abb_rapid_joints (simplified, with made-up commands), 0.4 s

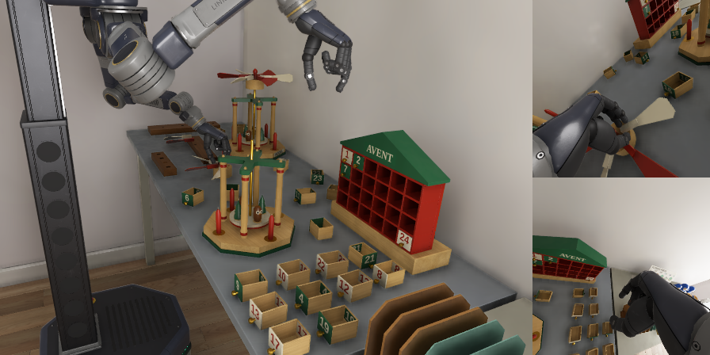R joints 89 84 -49 76 65 -91 6, 403 -622 443, 0 0 -100, 86 -50 0, 22, tips 15 21 124, 15 73 126, 7 43 74, -10 40 66, -21 39 59. L joints 67 33 -117 103 14 -45 35, 408 32 72, 3 -18 -98, -89 44 -10, 16, tips 15 -31 124, 23 -62 125, 6 -62 126, -10 -40 65, -22 -40 57. Torso joints 648. Base. Camera -63 -1313 568, 41 83 -37, 90 -43 4
T_ROB_R: MoveAbsJ [88.6,83.9,-48.6,75.7,65.4,-90.9,6.5], v10, fine, tool0;
T_ROB_R: g_MoveTo 22.3;
T_ROB_R: Set_thumb [14.9,20.8,124.2];
T_ROB_R: Set_index [15.0,73.0,125.6];
T_ROB_R: Set_middle [6.5,43.2,73.8];
T_ROB_R: Set_ring [-9.7,40.2,65.8];
T_ROB_R: Set_little [-21.4,38.8,59.2];
T_ROB_L: MoveAbsJ [67.4,33.3,-116.9,102.8,13.7,-45.3,35.2], v10, fine, tool0;
T_ROB_L: g_MoveTo 15.8;
T_ROB_L: Set_thumb [14.6,-31.4,124.0];
T_ROB_L: Set_index [23.4,-62.3,125.2];
T_ROB_L: Set_middle [5.7,-62.2,125.8];
T_ROB_L: Set_ring [-10.1,-40.2,64.9];
T_ROB_L: Set_little [-21.8,-39.7,56.7];
Set_torso [647.9];
Set_base [0.0,0.0,0.0];

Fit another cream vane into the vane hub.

T_ROB_R: g_MoveTo 22.5;
T_ROB_R: Set_thumb [14.9,20.9,124.2];
T_ROB_R: Set_index [15.5,72.9,124.8];
T_ROB_R: Set_middle [6.5,43.3,74.0];
T_ROB_R: Set_ring [-9.8,40.2,65.4];
T_ROB_R: Set_little [-21.2,38.8,59.3];
T_ROB_L: MoveAbsJ [69.8,34.7,-119.3,102.9,15.4,-41.6,35.2], v30, fine, tool0;
T_ROB_L: g_MoveTo 15.9;
T_ROB_L: Set_thumb [13.9,-31.3,124.0];
T_ROB_L: Set_index [23.4,-62.3,125.1];
T_ROB_L: Set_middle [5.7,-62.3,125.7];
T_ROB_L: Set_ring [-10.2,-40.2,65.7];
T_ROB_L: Set_little [-21.8,-39.7,58.7];
Set_base [-0.1,0.1,0.0];
